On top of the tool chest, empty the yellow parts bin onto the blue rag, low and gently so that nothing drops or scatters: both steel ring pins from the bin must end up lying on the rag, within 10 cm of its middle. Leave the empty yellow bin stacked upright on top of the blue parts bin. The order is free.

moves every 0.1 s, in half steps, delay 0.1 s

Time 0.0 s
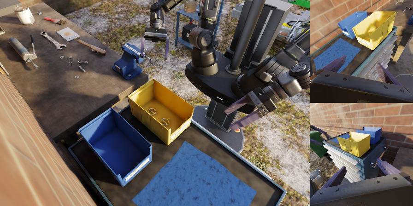C550 R495651449492546412401488503110e574581523 L566652355425564482515542589110e671585427

hold
R498498496
R488494486500502502500
R471486469500504504500
R455474447498508506500
R442462424496512508500
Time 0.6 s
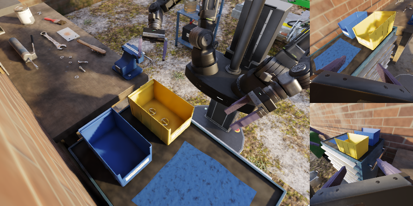C550 R490649444489546412401486505110e572580523 L566652355425564482515542589110e671585427

R441448398494514508500
R446434371490514508500
R462422349486516504500e447488477
R489416332482518499500e447488471
R523412325480518493500e447492469
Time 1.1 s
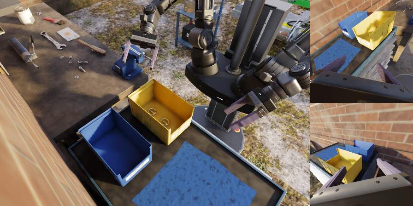C550 R477632410476538411403482519110e559578520 L566652355425564482515542589110e671585427

R557418330482516487500e451494467
R566438370488518484500e463496471
R536474441498528490500e484498486
R498510510510536492500e500500504
R480538555518540486500
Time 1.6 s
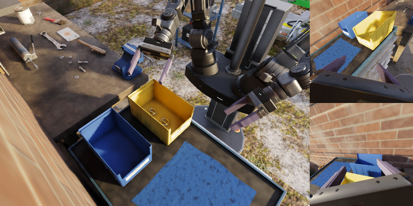C550 R487619379460534415409495540110e548576512 L566653355425564482515542589110e671585427

R486558574521540477500
R498564576521536473500
R508562568521530475500
R514554558519522477500
R515540544513516482500
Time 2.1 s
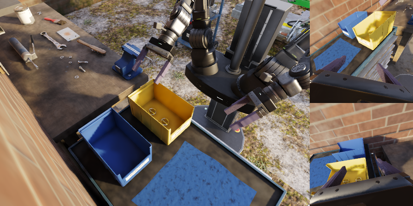C550 R487636399446561441427502568110e551577517 L566653355425564482515542589110e671585427

R513524528508510490500
R506510512504504496500
hold
hold
R496506498500500500460
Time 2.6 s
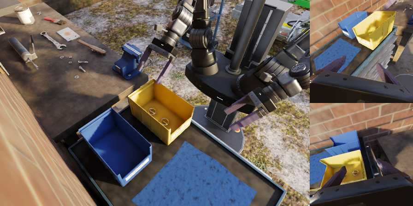C550 R489639402447565446430503572110e551577518 L566653355425564482515542589110e671585427

R494516496500500500460
R492528492500500500460
R488536490500500500460
R486540488500500500460
R484542486500500500460
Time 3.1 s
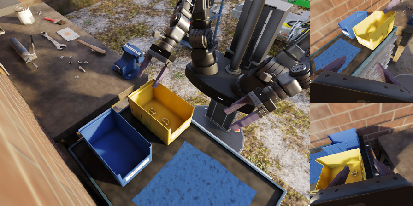C550 R486646400447566446430502572083e549577514 L566653355425564482515542589110e671585427

R486538486500500500460
R488532488500500500460
R490524490500500500461
R492518494
hold
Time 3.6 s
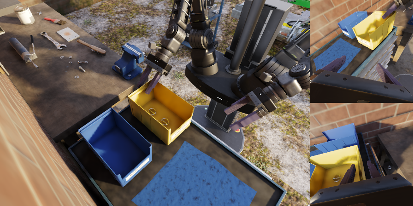C550 R482656397447566446430502572034e542576506 L566653355425564482515542589110e671585427

R500502500
hold
R500498502500500500478
R500498502
hold
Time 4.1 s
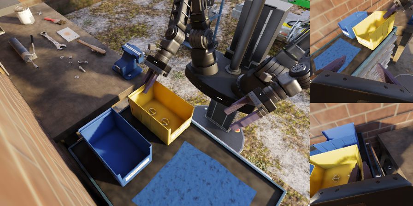C550 R482656397447566446430502572004e542576506 L566653355425564482515542589110e671585427

hold
R500498500
R500492500
R500482500
R502468500
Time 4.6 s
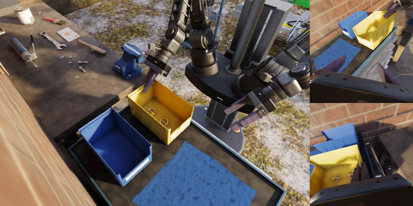C550 R482655397447566447430501572003e542576506 L566653355425564482515542589110e671585427

R502460500
R500462502
R500472502
R502484500
hold
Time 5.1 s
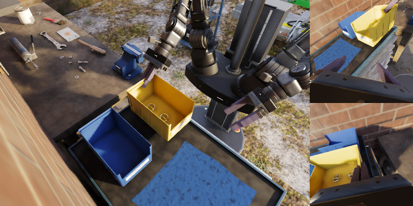C550 R482647397447566447430501572003e544576509 L566653355425564482515542589110e671585427

R500496500496500498500
hold
R500498502496500498500
hold
hold
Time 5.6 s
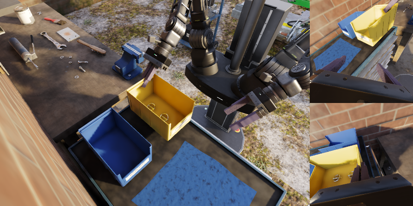C550 R482647397447566446430502572003e544576509 L566653355425564482515542589110e671585427

R508490490498498500500 L508498492500496500500
R515480478500494500500 L515498480500490500500
R525468461502490504500 L527498467500482500500
R531458447504488508500 L537498455498474500500
R538450433508484514500 L548498445498468500500
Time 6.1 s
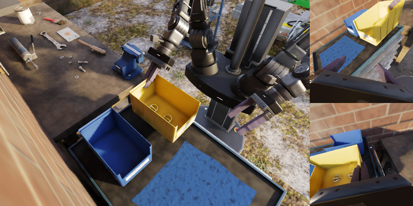C550 R487641388448566446426496567003e541576505 L571652348428564472503543590110e670585431

R540446427513480520500 L560496440500466500500
R540444427515480524500 L566496440500464500500
R536444427515480524500 L570496442498464500500
R534448427513480524500 L575498448498464500500
R532450429511482526500 L579496452500462500500
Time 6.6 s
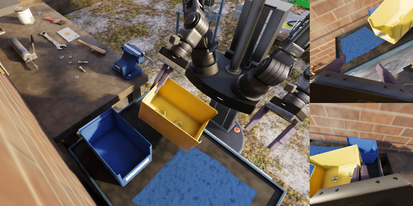C550 R496628370444563447419471551003e535576492 L588652333439563452475543587110e666584437

R530452429511482528500 L581496458500462500500
R530456425511482528500 L585496462498462500500
R526460423511482528500 L587496466498464500500
R522464421511482528500 L587496472500464500500
R518468419509482530500 L581496480500466500500
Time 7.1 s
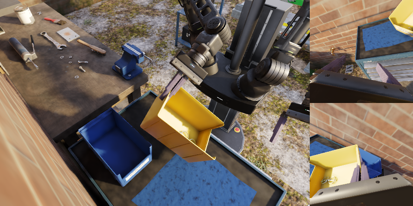C550 R503617349436554445425443532003e533579471 L611651321459562433446543573110e657582445

R516474418507482530500 L568498486500472498500
R514478416507482530500 L550498493500480498500
R514484416507482530500 L534498497498486500500
R514490416505482530500 L518498499
R516492418505482532500
